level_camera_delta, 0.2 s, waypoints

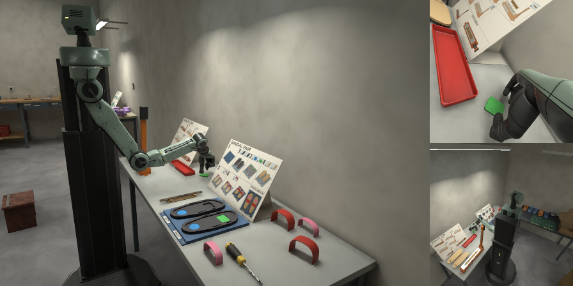R -53 616 1609, 0 100 0, 37 0 93, 31, tips 21 22 130, 21 91 132, 8 52 90, -13 48 79. Base. Camera 644, 0 26 97, 100 -1 0

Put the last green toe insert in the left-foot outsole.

R500509499500500500501t500500500i500500500m500500500r500500499 B500500500
